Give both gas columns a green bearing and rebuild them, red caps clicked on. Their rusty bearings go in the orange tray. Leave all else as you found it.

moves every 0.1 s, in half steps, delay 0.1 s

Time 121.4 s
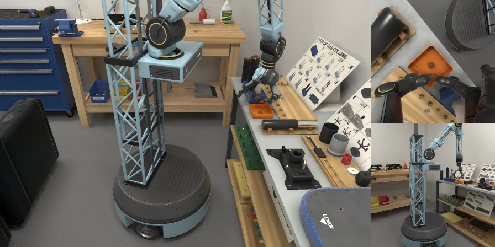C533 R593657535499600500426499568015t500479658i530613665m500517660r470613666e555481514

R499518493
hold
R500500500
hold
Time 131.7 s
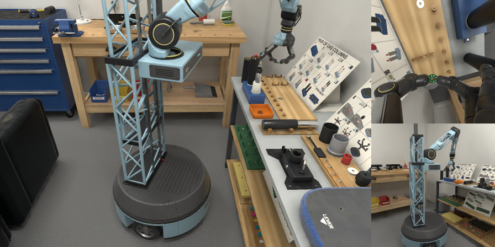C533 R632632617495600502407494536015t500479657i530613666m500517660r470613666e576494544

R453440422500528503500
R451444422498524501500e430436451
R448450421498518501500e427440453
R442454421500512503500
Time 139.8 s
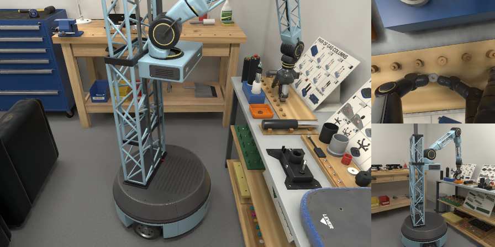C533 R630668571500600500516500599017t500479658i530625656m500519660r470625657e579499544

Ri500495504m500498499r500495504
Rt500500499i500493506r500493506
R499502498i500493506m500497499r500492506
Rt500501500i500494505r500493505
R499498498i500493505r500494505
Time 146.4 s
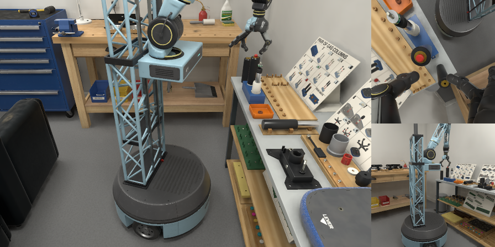C533 R593615613500600500416500555062t500456669i530624657m500542670r470624657e544467548

R498538588
R499538557
R500530528
R498516507
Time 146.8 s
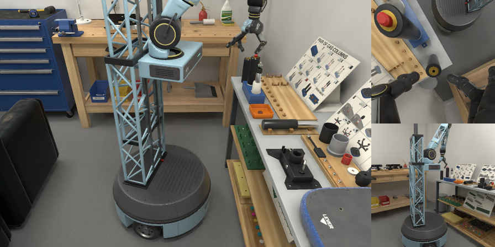C533 R592622629499600500416500555062t500456668i530624657m500542670r470624657e552472556

hold
R500500500
hold
R502502499
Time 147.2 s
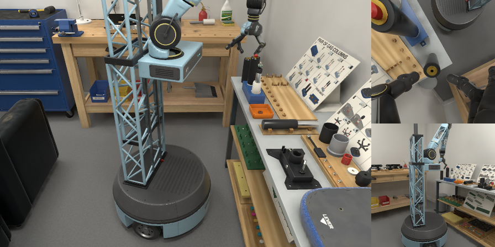C533 R592624630500600500416500555062t500456668i530624657m500542670r470624657e553473558

R499516498
R499532498
R500546500
R502552499
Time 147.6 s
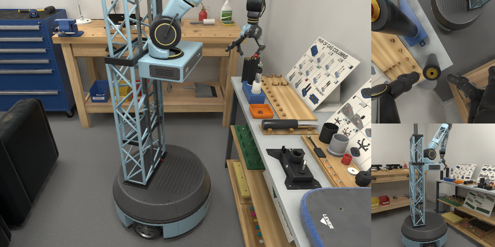C533 R592630629500600500416500555062t500456668i530624657m500542670r470624657e557476560

R500548500
R499540498
R497522500
hold
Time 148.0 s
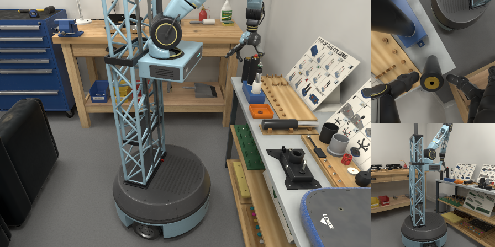C533 R592639629499600500416499555062t500456668i530624657m500542670r470624657e561480563

hold
hold
Rt500502497m500498497
Rt500505492m500495492
Rt500505493m500495493
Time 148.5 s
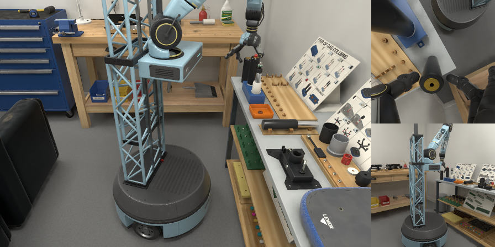C533 R592638629500600500416500555061t500457668i530624657m500541670r470624657e561480563

Rt500503495m500495493
Rm500495496
R500500500t500497505m500495498
Rt500496506m500496499
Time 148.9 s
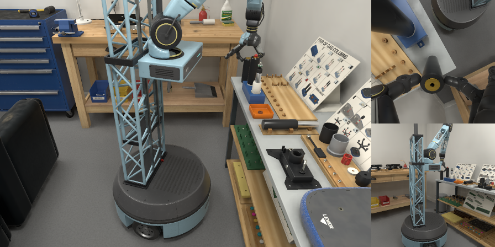C533 R592638629500600500416500555049t500462660i530624657m500534661r470624657e561480563

Rm500495500
Rt500500502m500499500
Rt500508495i500497503m500493497r500497502
Rt500514493i500494505m500487494r500493506
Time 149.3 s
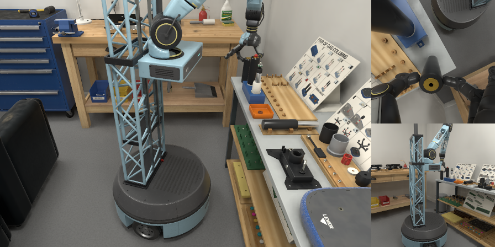C533 R592638629500600500416500555048t500458666i530624657m500530660r470624657e561480563

Rt500517492i500493506m500482492r500492506
Rt500514494i500492506m500482492r500492506
Rt500513493i500492506m500481492r500492506
Ri500492506r500492505
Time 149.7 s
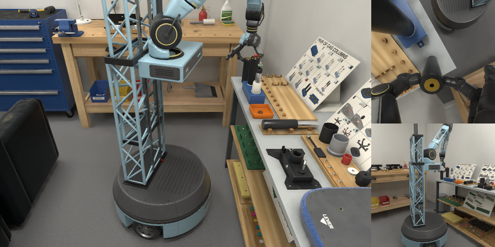C533 R592639629500600500416500555043t500463662i530616664m500529659r470615664e561480563

Ri500492505r500492505
Ri500492505m500480492r500492505
Ri500492505r500492505
Rt500512495i500492505r500492505
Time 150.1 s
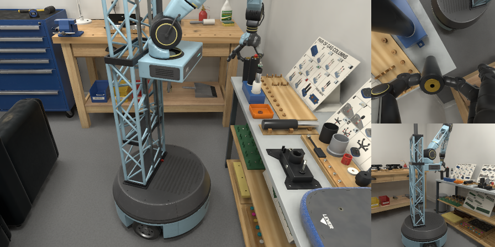C533 R592639629500600500416500555043t500463661i530607670m500529659r470607670e561480563

R500496500i500492504m500480491r500491504
R500494500
Ri500496502r500495502
Ri500496501
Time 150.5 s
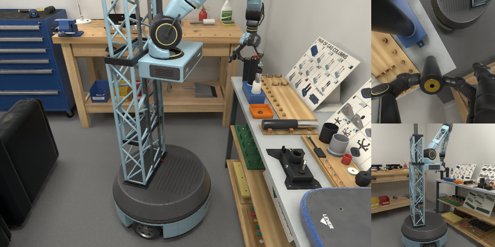C533 R592638630500600500416500555043t500463661i530598675m500529659r470596675e561480563

hold
hold
hold
R499480498
R499456498
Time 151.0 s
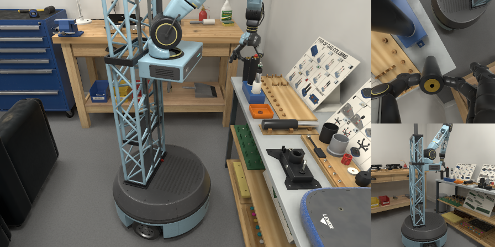C533 R592638630500600500416500555043t500463661i530594676m500529659r470594676e561480563

R499426496
R499404493
R500392487
R501386482
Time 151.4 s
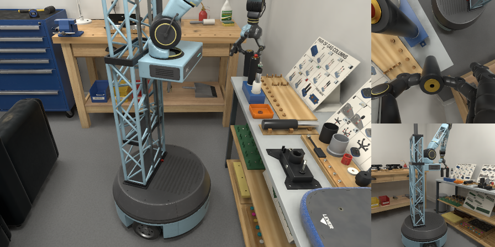C533 R592625629500600501416500555043t500463661i530594676m500529659r470594676e553473557

R499388473
R500390464
R500394454
R501398443t500512496m500480490
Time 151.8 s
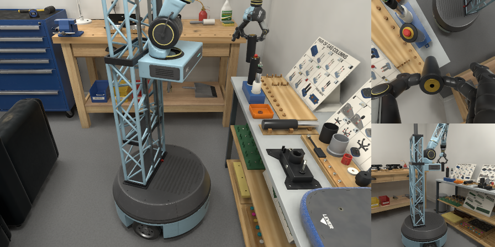C533 R592599622501600501416500555043t500463661i530594676m500529659r470594676e532460547

R501408430
R499418419
R499434406
R499450396
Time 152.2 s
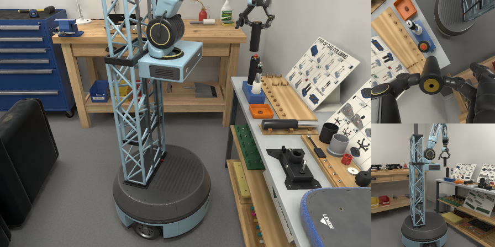C533 R593582609500600501416500555043t500462661i530594676m500528658r470594676e517454544

R501470389498500501500
R502488386
R501508389
R500520398
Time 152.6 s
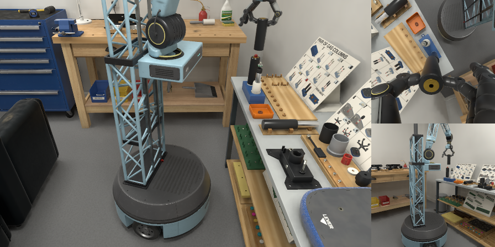C533 R593576587500600501416500555043t500462661i530594676m500528658r470594676e501450545

R499524424
R500520454
R498512481
hold
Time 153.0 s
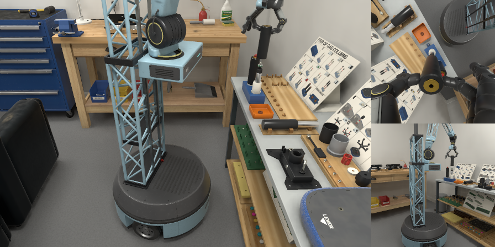C533 R594581570499600501416499555043t500462661i530594676m500528658r470594676e500450543

R500498500
hold
hold
hold
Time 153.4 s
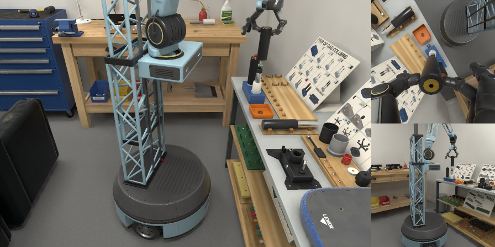C533 R594581570500600500416500555043t500462661i530594676m500528658r470594676e500450543

R500498500
R500500500
hold
hold
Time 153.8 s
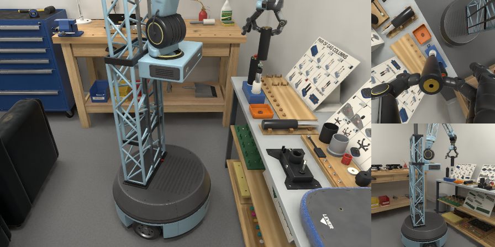C533 R594581570500600500416500555043t500462661i530594676m500528658r470594676e500450543

hold
hold
hold
R500514500
R500536500t500513496m500480490
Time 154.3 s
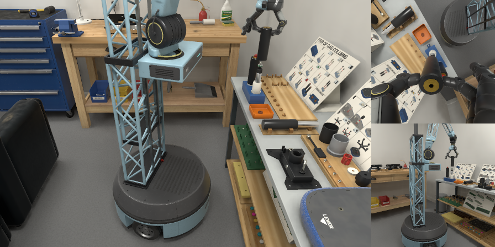C533 R594582570500600500416500555043t500462661i530594676m500528658r470594676e501450542

R500564500501500502500
R500584500
R500594500
R498592501
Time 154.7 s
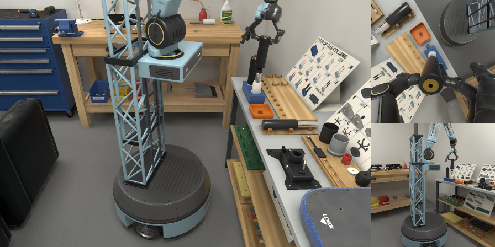C533 R594594570499600501416499555043t500461662i530594676m500527657r470594676e510453536

R498572501
R497548500
R499520498
R499504498500500500500
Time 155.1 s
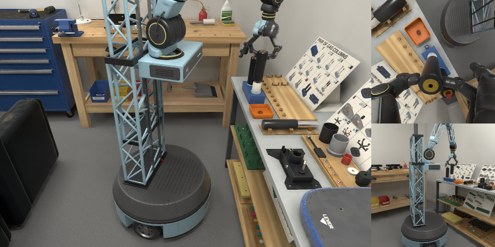C533 R594610570499600501416499555043t500461662i530594676m500527657r470594676e524458531

hold
hold
R498498501499500496500
R498498501498500494500
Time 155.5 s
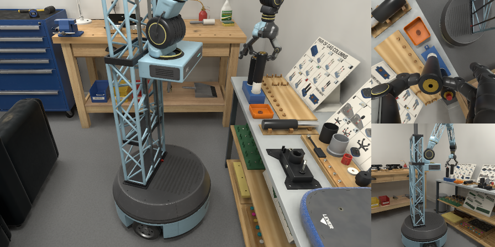C533 R594611570499600501416498555043t500461662i530594676m500527657r470594676e525458531

R498502501
R500506500
R499512498
R499516498
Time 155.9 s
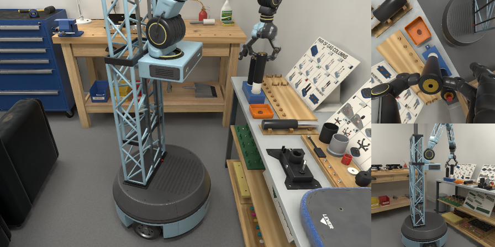C533 R594612570501600500416501555043t500461662i530594676m500527657r470594676e524458532

R500524500
R502528499
R500528500
R498524501
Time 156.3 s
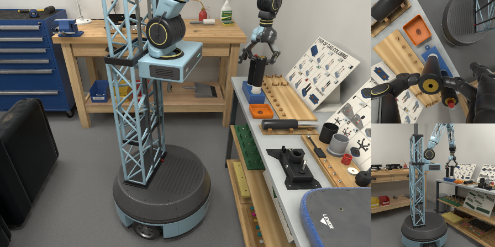C533 R594618570501600500416501555043t500461662i530594676m500527657r470594676e530461531

R498512501
hold
R499498498
hold
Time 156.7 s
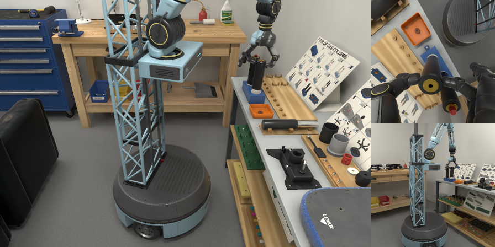C533 R593621570501600500416501555043t500461662i530594676m500527657r470594676e532461531

hold
hold
hold
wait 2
R500500500
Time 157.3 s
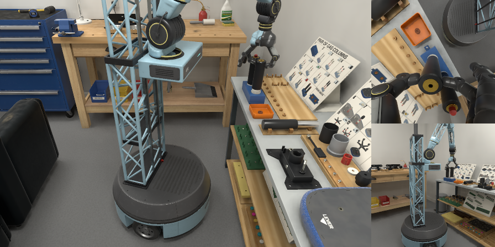C533 R593621570501600500416501555043t500461662i530594676m500527657r470594676e532461531

R500502500
R500504500
R499506498
R499508498
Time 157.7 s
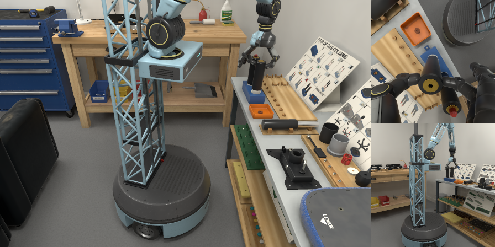C533 R594622570501600500416501555043t500461662i530594676m500527657r470594676e533462531

R500508500
R500506500
R500506500
R500508500
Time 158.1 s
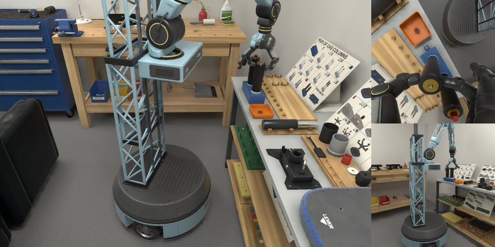C533 R594624570501600500416501555043t500461662i530594676m500527657r470594676e534463531

R500508500
hold
hold
hold
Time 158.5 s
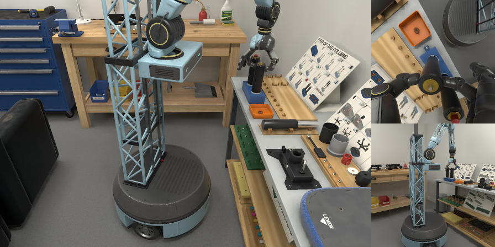C533 R593625570501600500416501555043t500461662i530594676m500527657r470594676e536463531

hold
R500502500t500509497m500487494
R500504500t500502500m500496499
Rt500499501m500500501
hold
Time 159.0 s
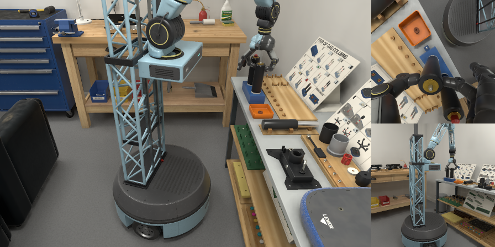C533 R593626570501600500416501555045t500460662i530594676m500529657r470594676e536463532

Rt500499502m500501500
Rt500499503
Rt500495507i500504498m500504502r500504498
Rt500494509i500513493m500509511r500514493
Rt500496506i500522488m500513514r500517491
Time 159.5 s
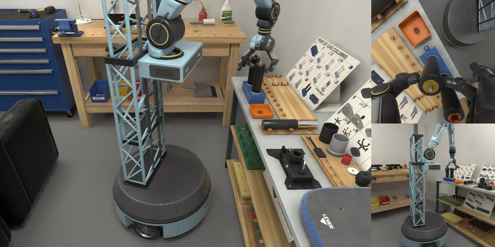C533 R593626570501600500416501555049t500458666i530595676m500530658r470595676e536463531

R500498500t500500502m500508510r500516490
R500488500t500502498i500512492m500503503r500515489
R500474500i500510492r500512491
R499454498i500508493r500510493
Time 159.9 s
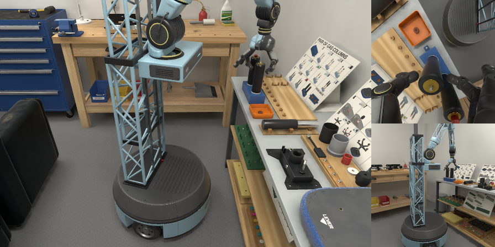C533 R594624570501600500416501555064t500455671i530617663m500542671r470617663e534462531

R499440498t500502498i500506495
R500446490t500501498
R500458477i500502499r500501499
R498450456500502503500
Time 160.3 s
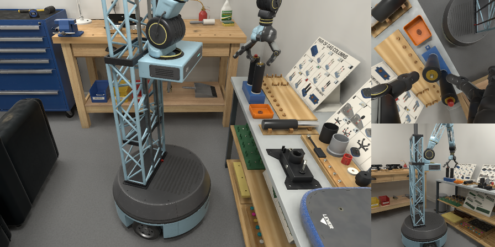C533 R593613569502600500416501555062t500456669i530624657m500541670r470624657e524458531

R493432437500506503500
R489424422498510504500
R487426416498514507500
R486432412496518508500
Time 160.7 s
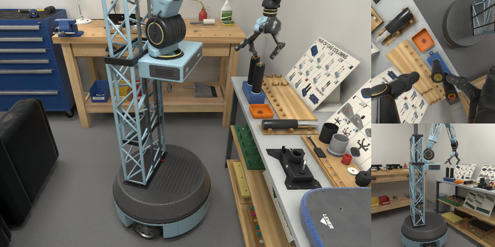C533 R592599555500600499419500559062t500456668i530625657m500542670r470625657e508453534

R482438407495518509500
R476446402495520509500
R473452399495520509500
R471460396495522509500
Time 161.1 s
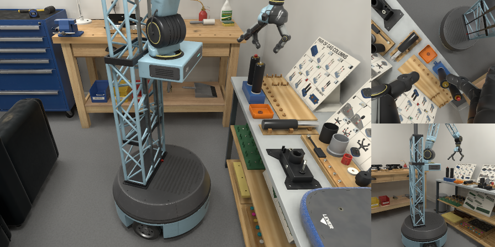C533 R588587535494600497428498570062t500456668i530625657m500541670r470625657e498450538

R468466395496522511500
R467472394494522512500
R464478393493522511500
R460480394493522511500
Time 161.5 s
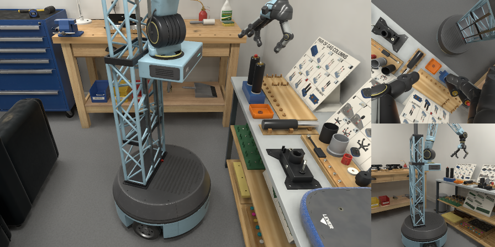C533 R583580516487599496439495579062t500456668i530625657m500541670r470625657e496450538

R455482395494524512500
R452484395494524512500
R451484396493524511500
R443486399493524511500
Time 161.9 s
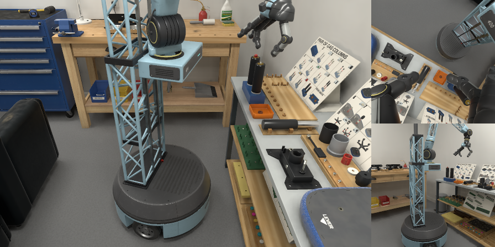C533 R574576494480598496453494588062t500456668i530625657m500541670r470625657e496450534

R440488402494524512500
R439490403494524512500
R435492406493524511500
R431494409493522511500
